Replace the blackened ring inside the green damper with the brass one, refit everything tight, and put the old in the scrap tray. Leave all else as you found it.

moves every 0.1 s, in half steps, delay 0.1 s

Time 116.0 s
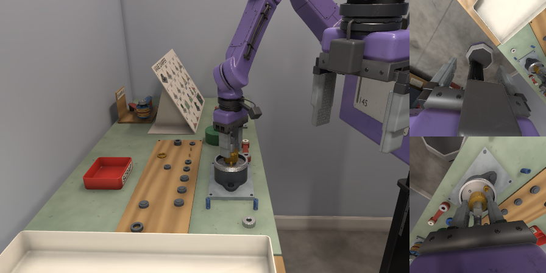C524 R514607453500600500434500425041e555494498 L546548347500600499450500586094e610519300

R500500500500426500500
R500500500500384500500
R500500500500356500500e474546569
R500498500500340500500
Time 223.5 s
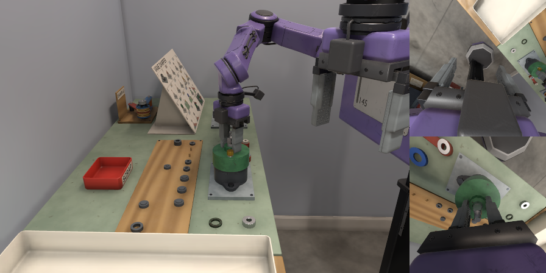C524 R514604453500600500544500410037e545529529 L546548347500600500450500586094e610520300

R501500501500668500500
R501500501500668500500e507458484
R503500500500664500500
R503500500500646500500e507462484
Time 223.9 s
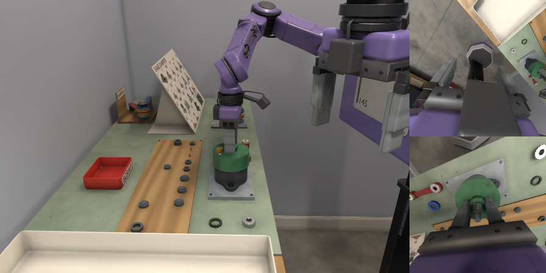C524 R514604453500600500458500409037e546523526 L546548347500600500450500586094e610520300

R501500501500622500500
R501500501500582500500
R501500501500546500500
hold
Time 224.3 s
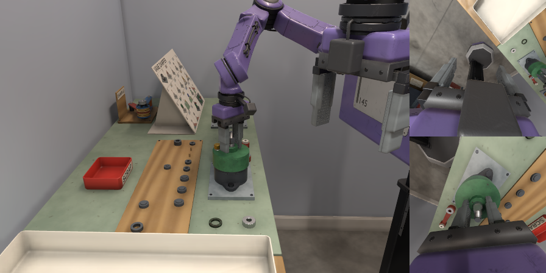C524 R514604453500600500418500443037e547518524 L546548347500600500450500586094e610520300

hold
hold
hold
R501500501500498500513
hold
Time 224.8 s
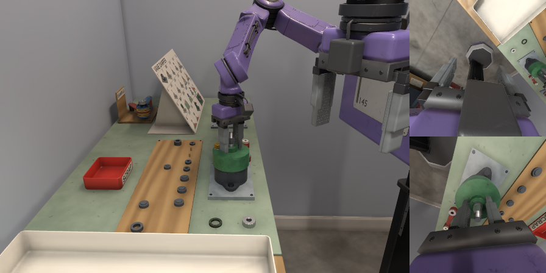C524 R514604453500600500416500446037e547518524 L546548347500600500450500586094e610520300

hold
hold
R499496499
R500482497
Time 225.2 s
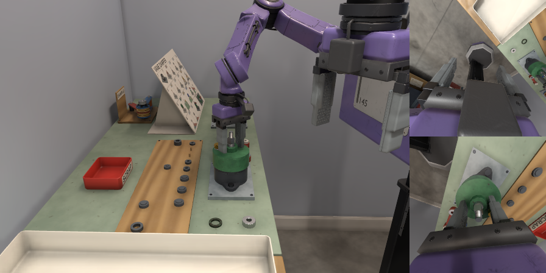C524 R514604453500600500416500445050e547518524 L546548348500600499450500586094e610520300

R501468499500496500500e507492504
R500468500500472500500e506500511
R500478500500440500500e500514514
R500490500500400500500e495530517
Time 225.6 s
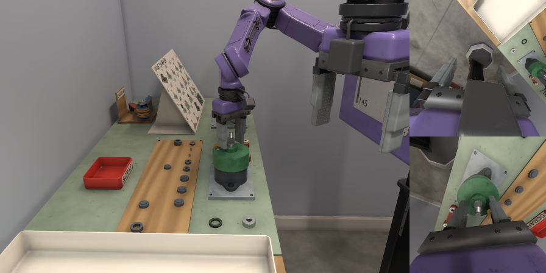C524 R514600453500600500423500437050e548518525 L546548347500600500450500586094e610520300

R500498500500370500500e492538517
R500500500500350500500
R500500500500340500500e492546517
R500500500500336500500
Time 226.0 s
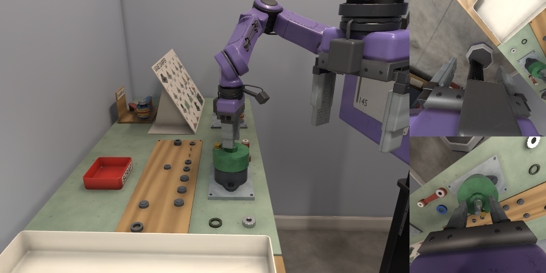C524 R514599453500600500473500404050e547522527 L546548348500600499450500586094e610520300

R500500500500336500500e492548514
R499500501500336500500
R499500501500336500500e493544510
R500500500500336500500
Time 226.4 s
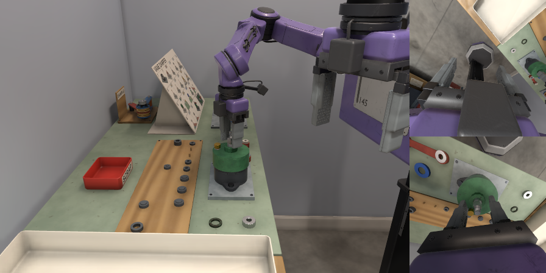C524 R514599453500600500555500417050e546528529 L546548348500600500450500586094e610520300

R501500501500336500500e494542506
R500500500500336500500
R501500501500334500500e497540509
R500500500499334501500
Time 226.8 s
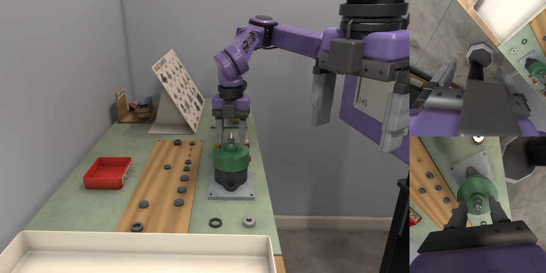C524 R514599453500600500599500487050e545534531 L546548347500600500450500586094e610520300

R500500500499334501500e499538507
R500500500500336500500
R500500500500340500500e497540503
R500500500500356500500
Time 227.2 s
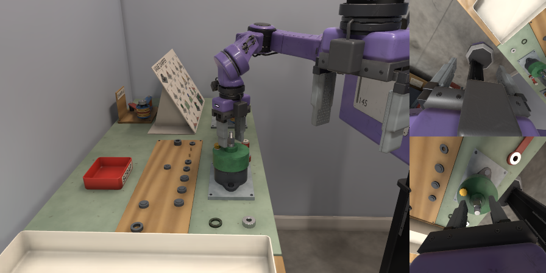C524 R514599453500600500566500575050e545541531 L546548348500600499450500586094e610520300

R500504500500378500500
R500518500500418500500
R500532500500454500500
R500532500
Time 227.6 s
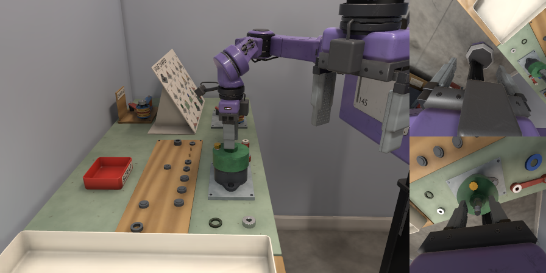C524 R514600453500600500521500598050e544544531 L546548348500600499450500586094e610520300

R500522500500494500478
hold
hold
hold
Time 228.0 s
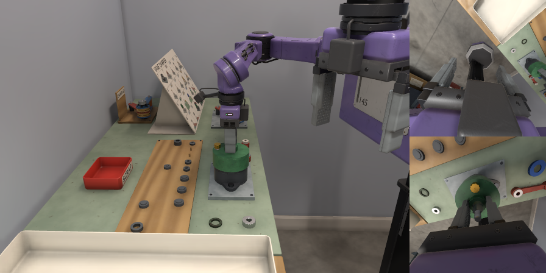C524 R514604453500600500516500599038e544546531 L546548348500600499450500586094e610520300

R501502501500506500500
R501502501500532500500e500502500
R501502501500564500500
R500502500500606500500
R500502500500636500500e501476501
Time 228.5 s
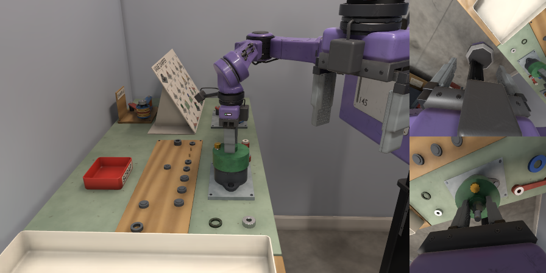C524 R514604453500600500533500595038e544546531 L546548347500600500450500586094e610520300

R501502501500658500500
R501502501500666500500e503468500
R501502501500670500500
R501502501500668500500e501468496
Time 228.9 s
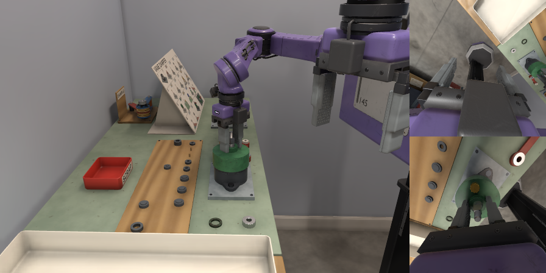C524 R514604453500600500591500542038e544540531 L546548347500600500450500586094e610520300

R501502501500652500500
R501502501500628500500
R501502501500588500500
hold
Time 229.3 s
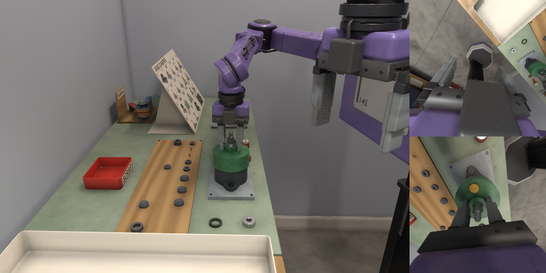C524 R514604453500600500594500467038e545536531 L546548347500600499450500586094e610520300

hold
hold
hold
hold
R501502499500504500513
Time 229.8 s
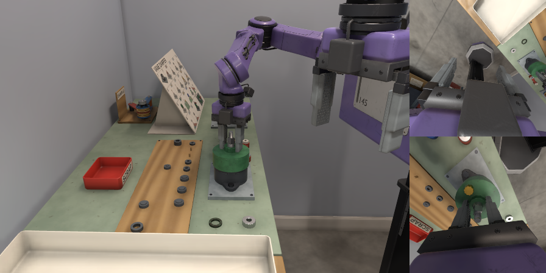C524 R514604453500600500589500455037e545535530 L546548348500600499450500586094e610520300

hold
R500500500
hold
R499496501
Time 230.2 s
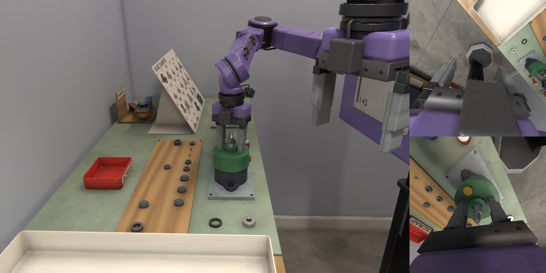C524 R514604453500600500588500453050e545535530 L546548348500600500450500586094e610520300

R500484500e501500501
R500466500
R500436506500498500500
R500412517500496500500
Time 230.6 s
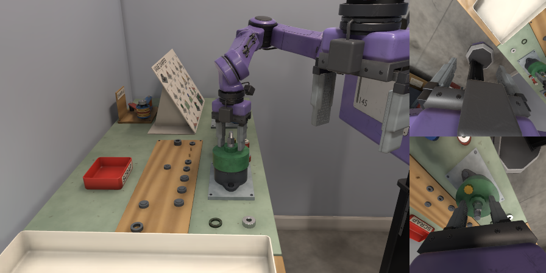C524 R514600453500600500588500453050e545534531 L546548348500600499450500586094e610520300

R501412545500492500500
R501430575501486499507e548490557
R500470613501480499500e566520579
R499512640501476499500e582548594
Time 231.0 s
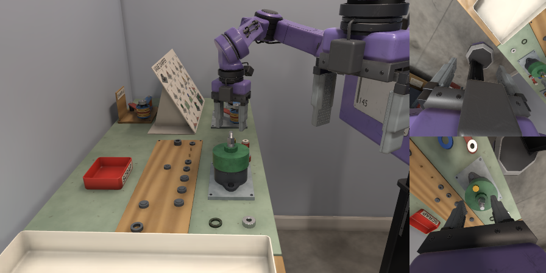C524 R514588462500600500591500458057e552531538 L546548347500600500450500586094e610520300

R500558651500474500500
R501594650500474500500
R501618641501474499500
R502630629501476499500
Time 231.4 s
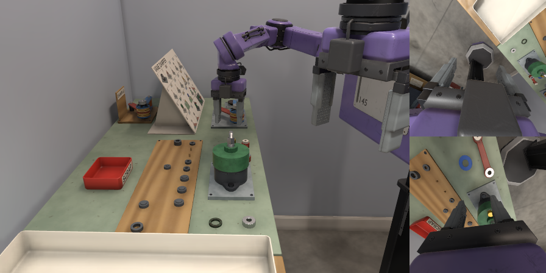C524 R514599484500600499596500471057e566541551 L546548348500600500450500586094e610520300

R500626608503480500500
R502614585501486501500
R501588554501490501500
R502562530
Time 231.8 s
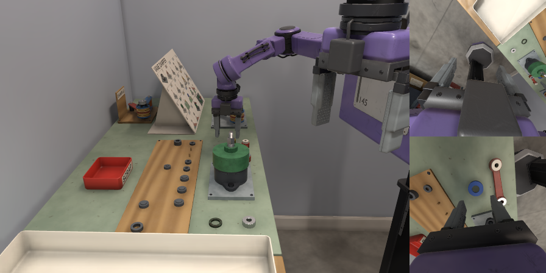C524 R515617499500600500598500480057e575546556 L546548348500600500450500586094e610520300

R500538511
R500520503
hold
hold
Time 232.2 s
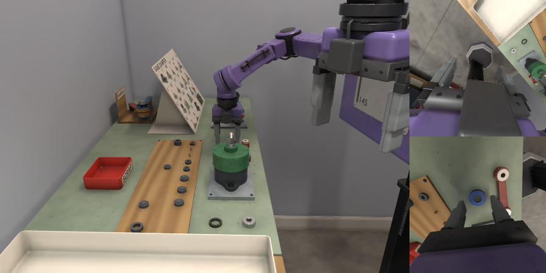C524 R515622500500600500598500481057e575547556 L546548347500600500450500586094e610520300

hold
hold
R500512500
R499524499
R499540499
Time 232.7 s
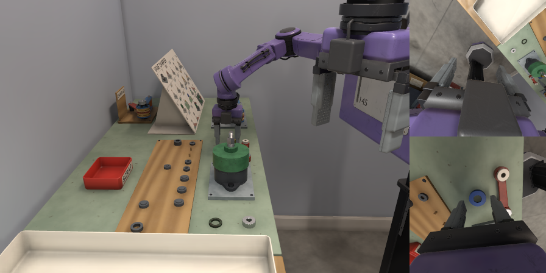C524 R515623500500600500598500481057e574547556 L546548348500600499450500586094e610520300

R499544499
R501538499
R500524500
hold
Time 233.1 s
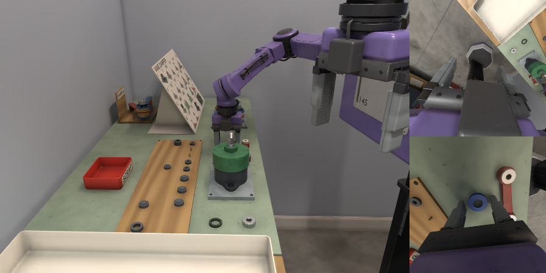C524 R515629500500600500598500481057e573548555 L546548348500600499450500586094e610520300

R500504500500500500477
hold
hold
hold
